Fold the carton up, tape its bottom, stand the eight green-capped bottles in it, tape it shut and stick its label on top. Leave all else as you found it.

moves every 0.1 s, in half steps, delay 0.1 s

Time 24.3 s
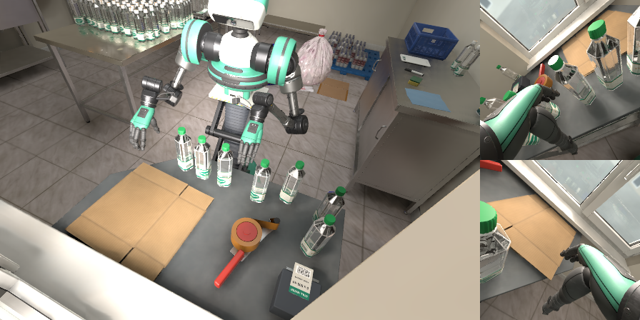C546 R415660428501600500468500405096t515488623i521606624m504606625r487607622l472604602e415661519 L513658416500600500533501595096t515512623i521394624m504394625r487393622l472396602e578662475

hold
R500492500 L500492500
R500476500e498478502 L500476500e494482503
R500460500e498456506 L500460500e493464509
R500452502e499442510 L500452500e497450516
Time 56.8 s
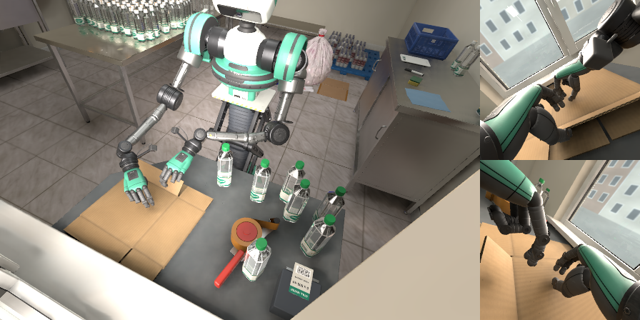C546 R425687370531589467537457418012t516534624i524561626m506561625r490540566l479539559e425641481 L437679390468590471535540585042t515489625i523431625m507432625r490459566l479461560e546650441

Rt497475502 L490496479515502493500t501498500i500504500m500505500
L490498479517504491500t501497500i500504500m500505500
L492496481513502493500i500504500m500505500
Lt501496500i500504500m500505500
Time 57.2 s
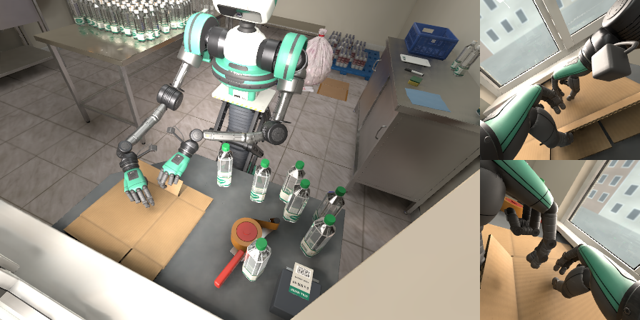C546 R425687370531589467537457418012t515534623i524561626m506561625r490540566l479539559e425641481 L436679388472594481539529587044t514496624i523436625m506438625r490459566l479461560e543648438

L497500492502500498500i500504500m500505500
Li500504500m500505500
Li500504500m500505500
Rt498475503 Li500504500m500505500
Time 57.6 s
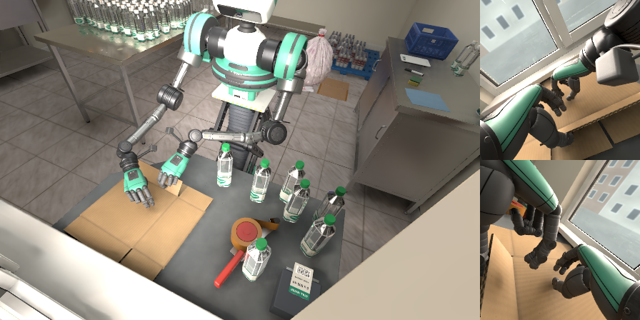C546 R425687370531589467537457418012t515534623i524561626m506561625r490540566l479539559e425641481 L436679387473595483540527588038t515496624i523441625m507445625r490459566l479461560e542647437

Li500504500m500505500
Li500505500
Li500505500
L499500492i500505500
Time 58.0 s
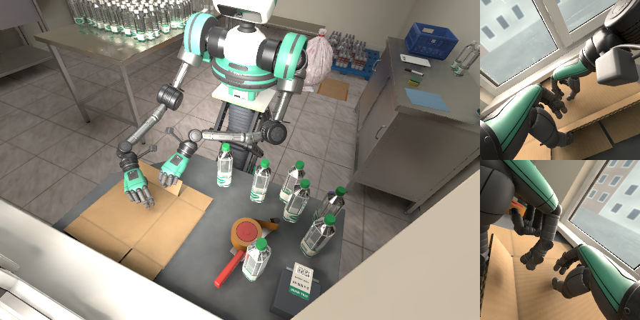C546 R425687370531589467537457418012t515534623i524561626m506561625r490540566l479539559e425641481 L436679387473595483540527588034t515496624i524446625m507449626r490459566l479461560e542647437

Lt501486500i499503499m499504498r500500499l500500499
Rt498475504 Lt501472498i498507496m499510495r500500497l500500497
Lt503459493i497512493m498515491
Lt503459491i497512493m498513491r500500497l501500497
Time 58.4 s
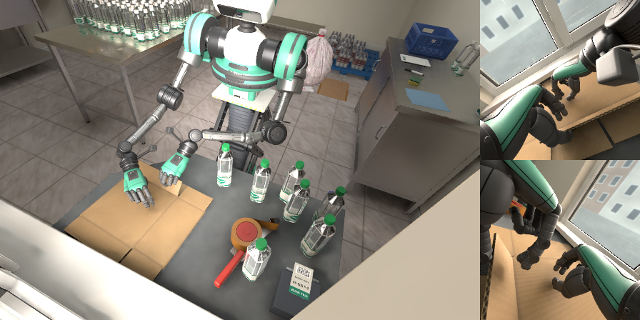C546 R425687370531589467537457418012t515534624i524561626m506561625r490540566l479539559e425641481 L436679388473595483540527588017t515486624i522453623m506456622r490459564l479461558e542647437

Lt503463488i497511496m498511494r500500497l501499498
Rt498475502 Li497509498l501499498
Lt503470489i497508498r500500497l500500498
Lt503469488m499509494l500500498
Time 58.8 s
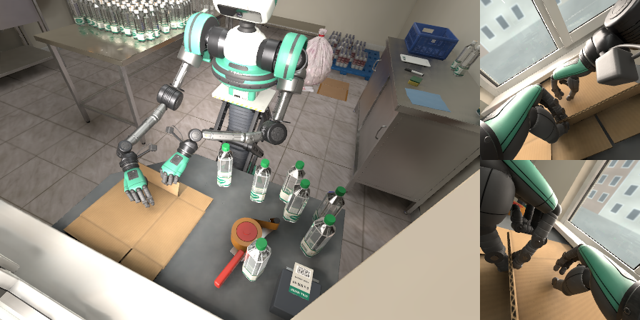C546 R425687370531589467537457418012t515534625i524561626m506561625r490540566l479539559e425641481 L436678388473595483540527588000t515475623i520463620m505462620r490459561l479460555e542647437

Lt503468488r500499497l500500498
Li498505497l500499498
Rt498474502 Lr500499498l500499498
R502526504t498471501i500503500m500502500
R500500506t498464500i500508500m500508500 Li498506496r500499498l500499499
R493468509t499458498i500514500m500513500
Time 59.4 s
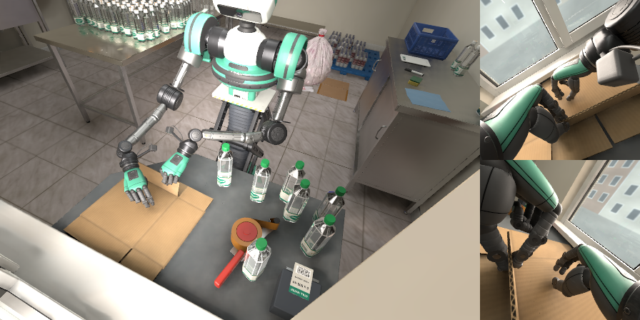C546 R425687370531589467537457418013t515534624i524561626m506562625r490540566l479539559e425641481 L436678388473595483540527588000t515475624i520463620m505462620r490459557l478459552e542647437

R476436520t500463498
R462414527 L498500496
R453402534t502511501 Lm498510493r499499500
R453402536t502522502m500501500 L503496506
